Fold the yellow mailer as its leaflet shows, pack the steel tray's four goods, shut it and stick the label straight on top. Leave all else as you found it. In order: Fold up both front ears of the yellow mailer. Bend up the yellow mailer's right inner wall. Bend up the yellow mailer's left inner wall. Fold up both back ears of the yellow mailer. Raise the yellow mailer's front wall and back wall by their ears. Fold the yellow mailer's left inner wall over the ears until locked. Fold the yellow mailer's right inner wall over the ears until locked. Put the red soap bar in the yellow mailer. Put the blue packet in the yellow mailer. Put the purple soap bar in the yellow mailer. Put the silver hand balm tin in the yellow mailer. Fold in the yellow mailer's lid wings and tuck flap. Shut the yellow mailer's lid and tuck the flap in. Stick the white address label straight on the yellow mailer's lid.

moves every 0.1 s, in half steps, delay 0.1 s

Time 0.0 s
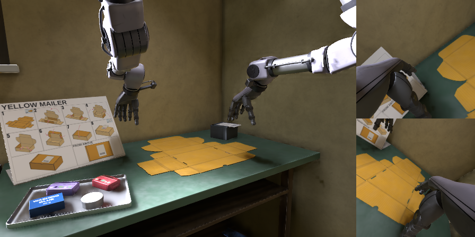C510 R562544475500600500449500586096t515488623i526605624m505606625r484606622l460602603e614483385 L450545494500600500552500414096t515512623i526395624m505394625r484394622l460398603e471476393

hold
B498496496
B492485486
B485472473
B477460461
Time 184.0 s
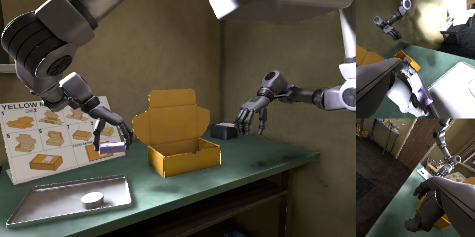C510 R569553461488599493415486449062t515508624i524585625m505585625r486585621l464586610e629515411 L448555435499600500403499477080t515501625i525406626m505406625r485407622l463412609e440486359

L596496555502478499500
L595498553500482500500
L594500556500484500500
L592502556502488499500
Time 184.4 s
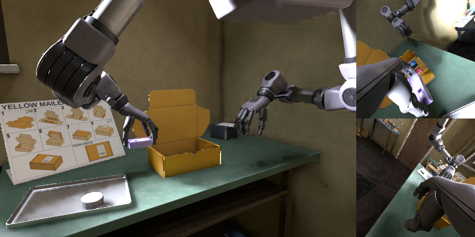C510 R569553461488599493415486449062t515508624i524585625m505585625r486585621l464586610e629515411 L469555446499600499407499463080t515501625i525406626m505406625r485407622l463412609e451498362

L594504556501492497500
L594508556501492497500
L587514554500492500500
L567536540
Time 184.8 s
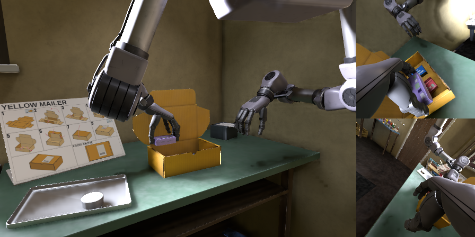C510 R569553461488599493415486449062t515508624i524585625m505585625r486585621l464586610e629515411 L489557458500600500410500456080t515501625i525406626m505406625r485407622l463412609e469510371

L542558523500498500500
L518562509
L505554502
L498538501502500499500
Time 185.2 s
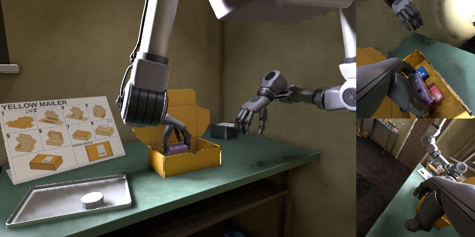C510 R569553461488599493415486449062t515508624i524585625m505585625r486585621l464586610e629515411 L497568463500600499411499455080t515501625i525406626m505406625r485407622l463412609e482515377

L498530501
L500524500
L500522500
L500512500
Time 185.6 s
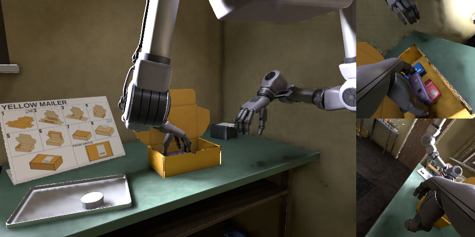C510 R569553461488599493415486449062t515508624i524585625m505585625r486585621l464586610e629515411 L497575463500600500411500455080t515501625i525406626m505406625r485407622l463412609e484516378

L498504501
hold
L500502500
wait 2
L498502501t500495500i500502500m500502500r500501500l500499500
Lt500499500i500501500m500501500r500500501l500499500
L496502501t500501500i500499500m500499500r500499500
L496500501500502500500m500499500r500499500
